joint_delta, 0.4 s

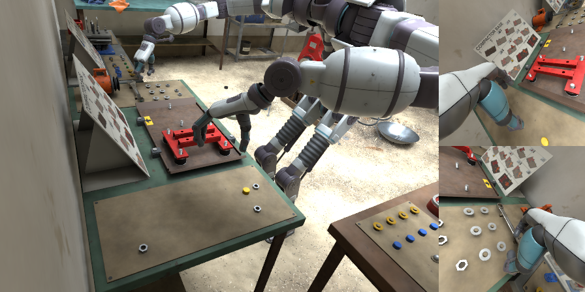R joints 55 76 -42 98 92 -46 -28, 661 -481 50, 0 0 -100, 78 62 0, 24, tips 24 27 133, 25 88 135, 8 54 93. L joints 116 76 -100 120 77 -45 13, 638 305 173, 0 0 -100, -82 58 0, 97, tips 22 0 153, 33 -117 155, 9 -116 155. Torso joints 451. Base. Camera 979 856 608, -42 -70 -57, -89 44 12

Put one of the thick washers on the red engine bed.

R500499500500497500502499t500501500i500500500m500500500 L502543501499405468668500t500500500i500500500m500500500
